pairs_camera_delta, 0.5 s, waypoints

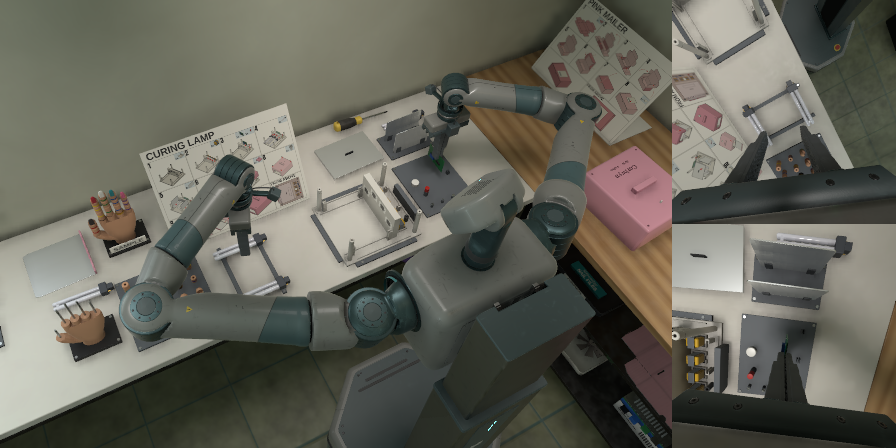R 307 -213 1827, -4 57 82, 89 -35 28, 1. L -230 40 1512, -4 57 82, 13 82 -56, 60. Base. Camera 1464, 4 -57 -82

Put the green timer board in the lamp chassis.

R: position x=-119 y=+78 z=-72 rotation rx=+0.1 ry=-0.6 rz=-0.9 grip=-1 | L: position x=-1 y=+0 z=+0 rotation rx=+0.0 ry=+0.1 rz=-0.1 | base forward=+0 left=+0 turn_left=+0.0
